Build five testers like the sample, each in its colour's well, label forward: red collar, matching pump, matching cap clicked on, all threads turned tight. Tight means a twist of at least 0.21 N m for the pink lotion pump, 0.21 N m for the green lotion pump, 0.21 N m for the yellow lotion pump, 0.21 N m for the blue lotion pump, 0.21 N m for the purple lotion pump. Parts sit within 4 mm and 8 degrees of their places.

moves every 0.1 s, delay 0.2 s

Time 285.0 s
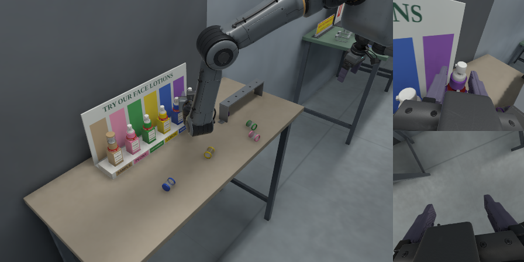C537 R678672581498598520578489561094e732625497 L497668535493518598600499507042e518585455

L499497496485496484500
L499499496478492477500
L500500497474488473500
L501500497472485472500
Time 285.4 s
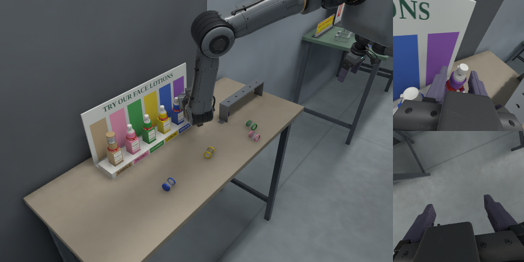C537 R678672581498598520578489561094e732625497 L496667533492540591596479517042e514568449

L502502498471483474500
L501503499470480476500
L501504500469477478500
L500504500469475481500
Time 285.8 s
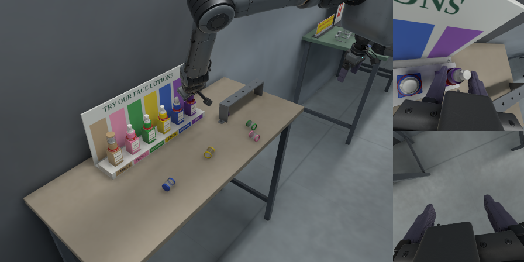C537 R678672581498598520578489561094e732625497 L497668533495576564574459554042e513554444

L500504499470474485500
L499503499471473489500e491518543
L500504500474476492500
L499503502479481495495
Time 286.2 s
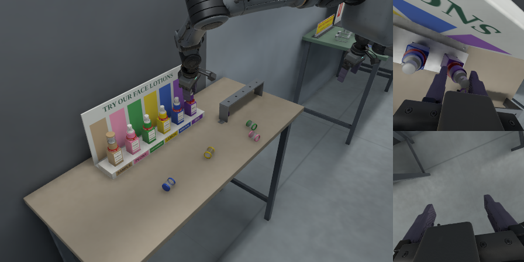C537 R678672581498598520578489561094e732625497 L497669532498597523536479591042e510559456

L501506500485487498500
L501506500492493499474
L501504500496497500500
hold
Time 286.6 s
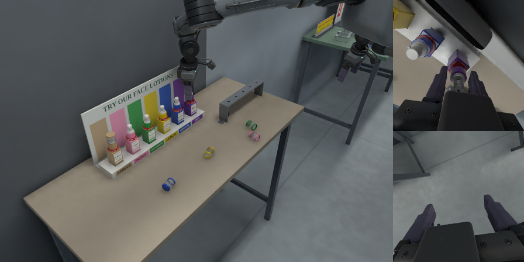C537 R678672581498598520578489561094e732625497 L497671532500600501516499599040e509564469

L500501501500500500500
hold
hold
hold
L500501500500515500500
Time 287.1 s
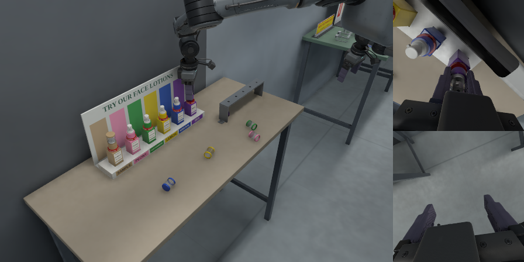C537 R678672581498598520578489561094e732625497 L497671532500600500515500599029e509564470

L500501500500531500500
L500501500501542500500
L500501500501549500500
L500501500500552500500
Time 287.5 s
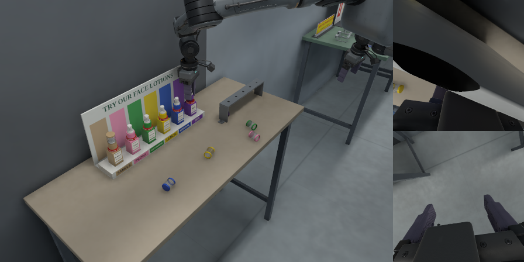C537 R678672581498598520578489561094e732625497 L497671533500600500552500585029e509564471

L500501500500553500500
L500501500500554500500
L500501500500554500500
L500501500500553500500e499495504
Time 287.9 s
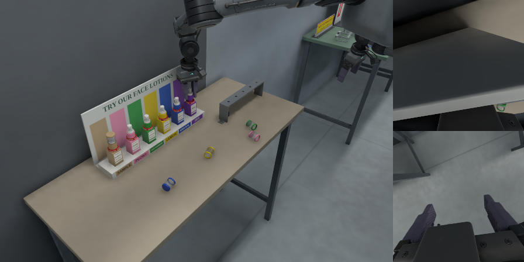C537 R678672581498598520578489561094e732625497 L497671533500600500598500521029e509563471

L500501500500553500500
L500501499500553500500
L500501499500554500500
L500501499500554500500
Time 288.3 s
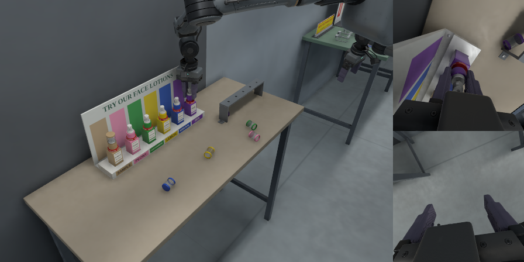C537 R678672581498598520578489561094e732625497 L497671533500600500583500444029e509562472

L500501499499550500510
L500501499499531500508
L500501499
hold
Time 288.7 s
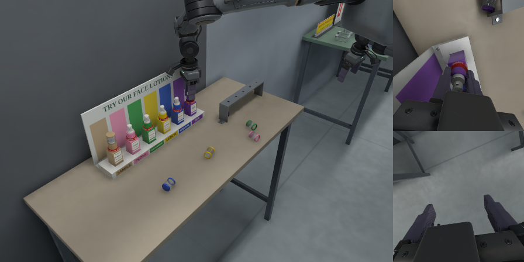C537 R678672581498598520578489561094e732625497 L497671533501600500530500405029e509561472

L500501500500500500500
L500500501
L500500500500497500500
L500500500500484500500
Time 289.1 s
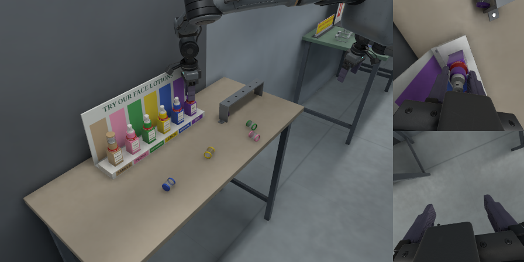C537 R678672581498598520578489561094e732625497 L497671533501600500529500404037e509561472

L500500500500470500500
L500500500500457500500e500500499
L500500500500448500500
L500499500500444500500
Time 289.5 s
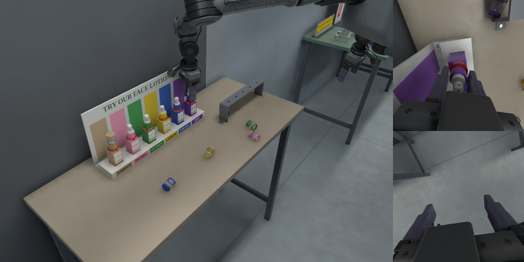C537 R678672581498598520578489561094e732625497 L497671532501600500565500424037e509562472

L500500500499444500500
L500500500499444500500
L500500500500444500500e500501500
L500500500500444500500
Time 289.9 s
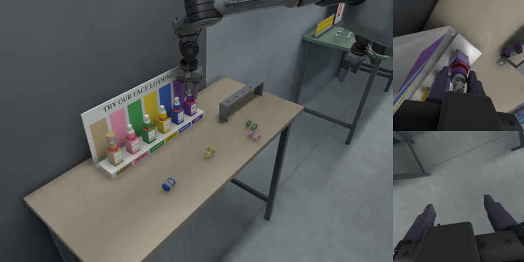C537 R678672581498598520578489561094e732625497 L497671533500600500600500499037e509564471

L500500500500444500500
L500500500500444500500
L500500500500448500480
L500500500500467500500
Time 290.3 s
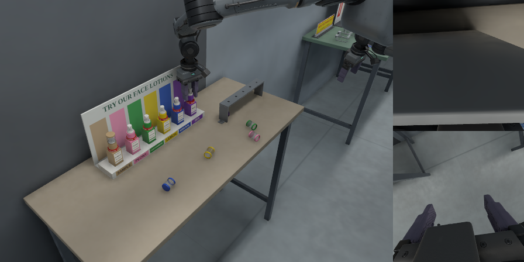C537 R678672581498598520578489561094e732625497 L497671533500600500566500575037e509564470

hold
hold
L500500500500500500500
hold
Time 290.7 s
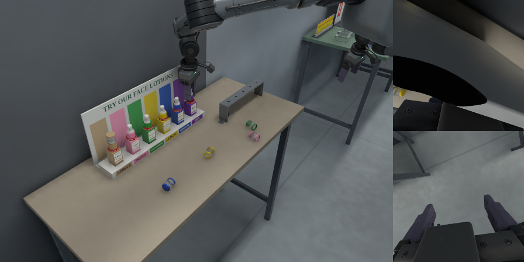C537 R678672581498598520578489561094e732625497 L497671533500600500542500591029e509565470

L500500500500503500500
L500500500500516500500
L500500500500530500500
L500500500500543500500e499495502
L500500500500552500500
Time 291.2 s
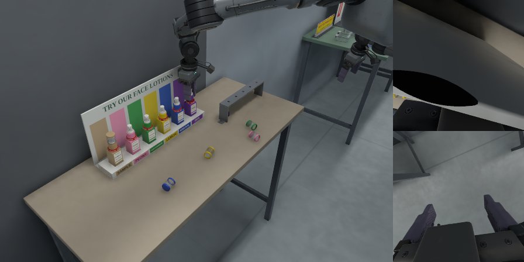C537 R678672581498598520578489561094e732625497 L497671533500600500557500583029e509565470

L500500500500556500500
L500500500500556500500
L500500500500556500500
L500500500500556500500e499495503
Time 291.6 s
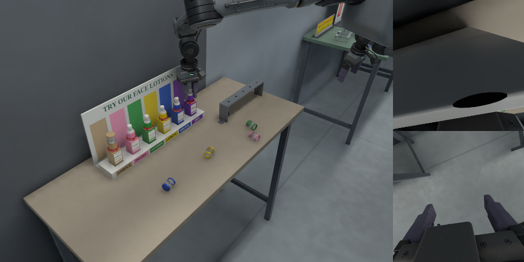C537 R678672581498598520578489561094e732625497 L497671533500600500598500519029e509563471

L500500500500556500500
L500500500500557500500
L500500499500557500500
L500500499500552500510
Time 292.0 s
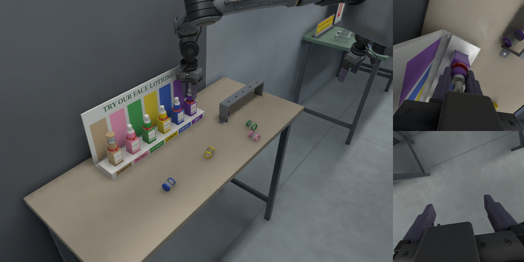C537 R678672581498598520578489561094e732625497 L497672533500600500579500438029e509562472

L500500500500532500508
L500500500499512500500
hold
L500500499500500500500
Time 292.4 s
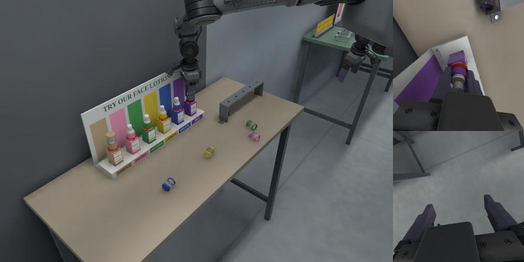C537 R678672581498598520578489561094e732625497 L497672533500600500529500404029e509561472

hold
L500500500500497500500
L500500500500484500500
L500500500500469500500e500500500
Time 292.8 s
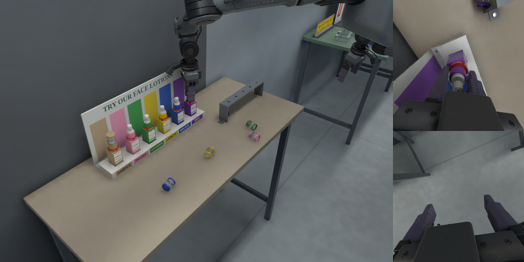C537 R678672581498598520578489561094e732625497 L497672532500600500529500404037e509561472

L500500500500457500500
L500500501500448500500
L500500500500444500500
L500500500500444500500
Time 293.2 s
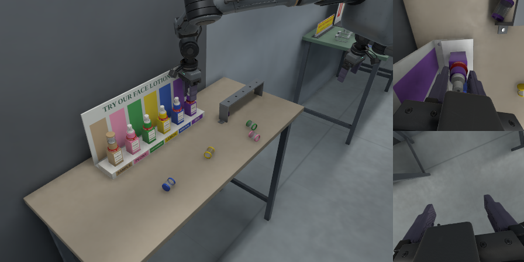C537 R678672581498598520578489561094e732625497 L497672533500600500573500431037e509562472

L500500500500444500500e500501500
L500500500500444500500
L500500500500444500500
L500500499500444500500
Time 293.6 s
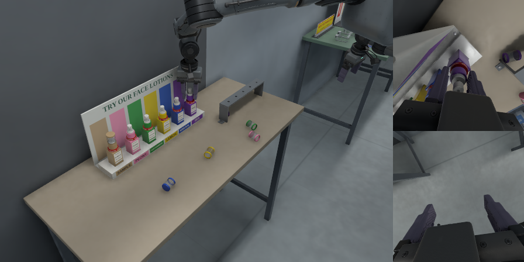C537 R678672581498598520578489561094e732625497 L497672533500600500600500510037e509563471

L500500500500444500500
L500500500500447500479
L500500500500467500500
hold
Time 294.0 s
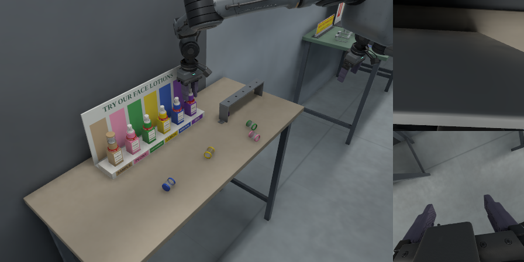C537 R678672581498598520578489561094e732625497 L497672533500600500559500581037e509565470

hold
L500500500500500499500
hold
L500500500500500500500
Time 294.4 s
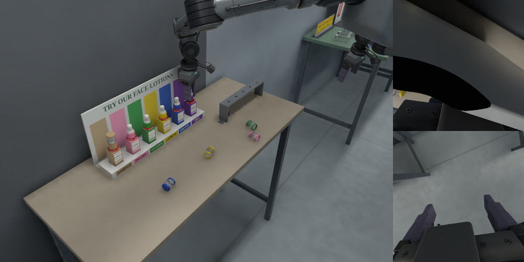C537 R678672581498598520578489561094e732625497 L497672533500600500542500591029e509566470

hold
hold
L500500500500516500500e499496502
L500500500500532500500
L500500500500544500500
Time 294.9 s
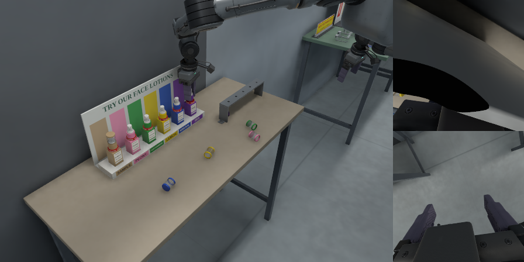C537 R678672581498598520578489561094e732625497 L497672533500600500545500589029e509565471

L500500500500552500500
L500500500500556500500
L500500500500556500500
L500500500500556500500e499496503
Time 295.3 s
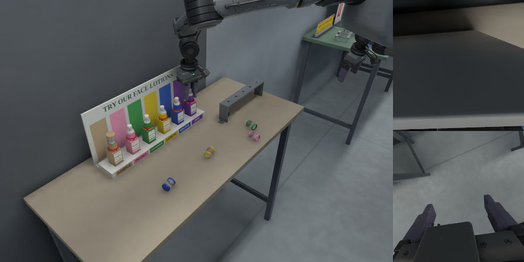C537 R678672581498598520578489561094e732625497 L497672533500600500592500539029e509564471

L500500500499556500500
L500500499499556500500
L500500499500556500500
L500500499500556500500e499495503
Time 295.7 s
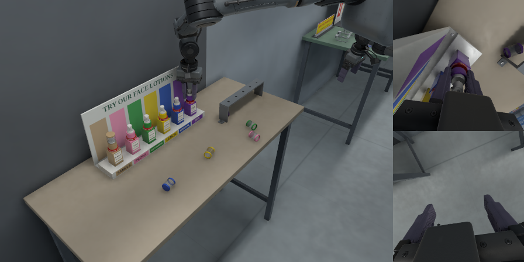C537 R678672581498598520578489561094e732625497 L497672533500600500590500456029e509563472

L500500499499553500510
L500500499499533500508
hold
L500500499
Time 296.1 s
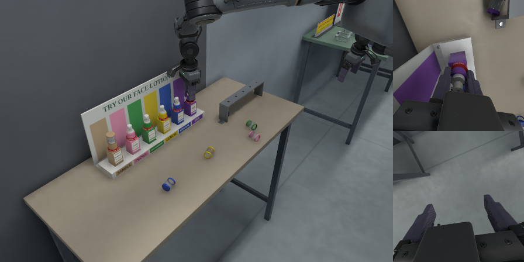C537 R678672581498598520578489561094e732625497 L497672533500600500533500405029e509561473

L500500499500500500500
L500500500
L500500501500498500500
L500500501500485500500
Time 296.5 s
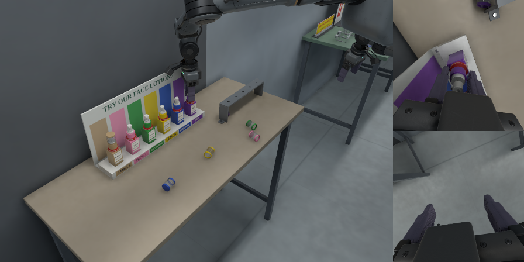C537 R678672581498598520578489561094e732625497 L497672532500600500529500404037e509561472

L500500500499469500500
L500500499499456500500
L500500500500448500500
L500500500500445500500e500501499
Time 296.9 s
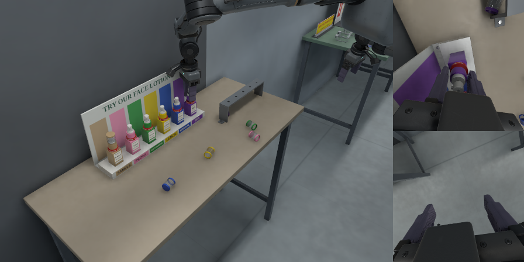C537 R678672581498598520578489561094e732625497 L497672533500600500558500418037e509562472

L500500500500444500500
L500500501500444500500
L500500500500444500500
L500500500500444500500
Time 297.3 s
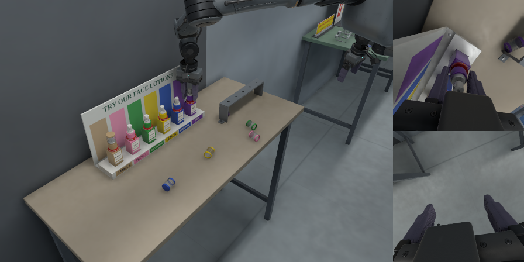C537 R678672581498598520578489561094e732625497 L497672533500600500599500488037e509563471

L500500500500444500500
L500500500500443500500e500501500
L500500500500447500479
L500499500500468500500
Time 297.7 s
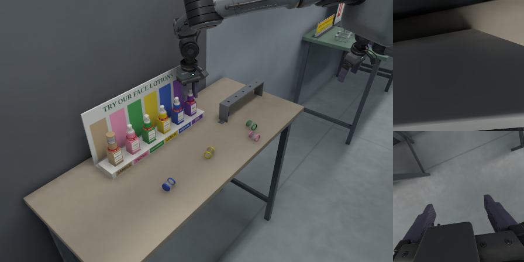C537 R678672581498598520578489561094e732625497 L497672533500600500574500567037e509565471

L500500500500489500500
hold
hold
hold
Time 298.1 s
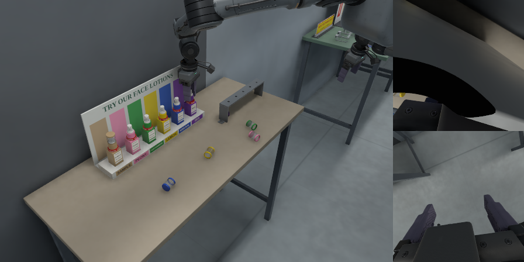C537 R678672581498598520578489561094e732625497 L497672533500600500542500591029e509565471

L500500500500503500500
L500500500500516500500
L500500500500530500500
L500500499500543500500
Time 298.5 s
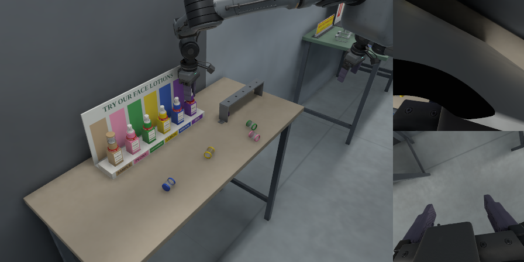C537 R678672581498598520578489561094e732625497 L497672533500600500546500589029e509565471

L500500499500552500500
L500500499500556500500
L500500500499556500500e499495505
L500500500499556500500
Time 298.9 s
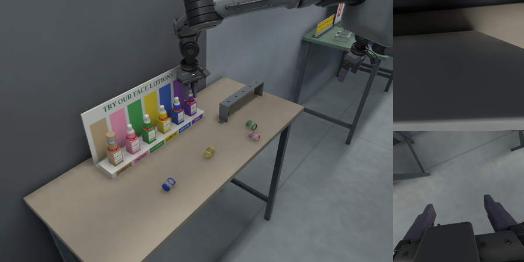C537 R678672581498598520578489561094e732625497 L497672533500600501592500539029e509564471

L500500499499556500500
L500501499500556500500
L500500499500556500500
L500500499500557500500e499495504
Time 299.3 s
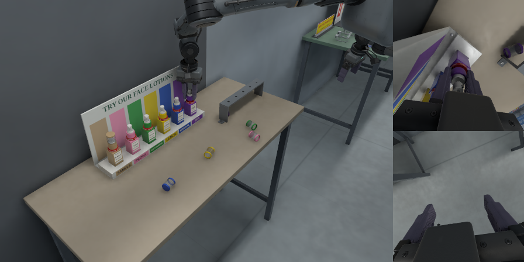C537 R678672581498598520578489561094e732625497 L497672533500600500590500456029e509563472

L500500499499553500510
L500500499499533500508
hold
hold
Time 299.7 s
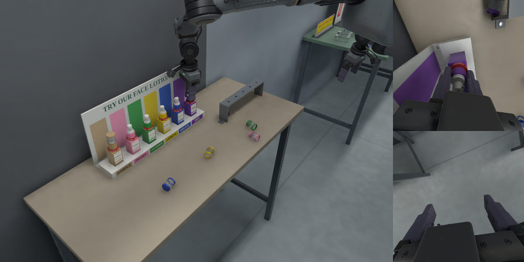C537 R678672581498598520578489561094e732625497 L497672533500600500533500405029e509561473

L500500501500497500500
L500500502500485500500
L500500501500470500500
L500500500500456500500
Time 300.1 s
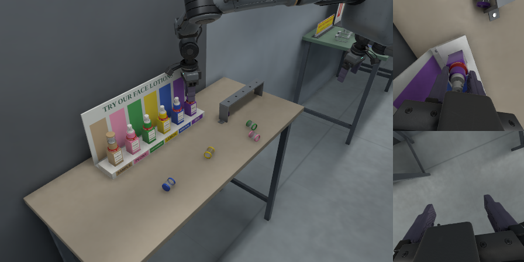C537 R678672581498598520578489561094e732625497 L497672532501600500533500406037e509561473

L500500499500448500500
L500500499500445500500
L500500500500444500500e500501500
L500500500499443500500
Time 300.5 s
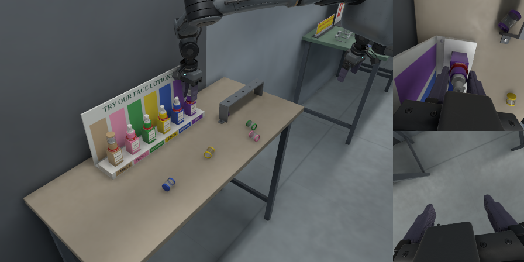C537 R678672581498598520578489561094e732625497 L497672532500600500585500448037e509563471

L500500501500444500500
L500501500500444500500
L500500499500444500500
L500499500500444500500
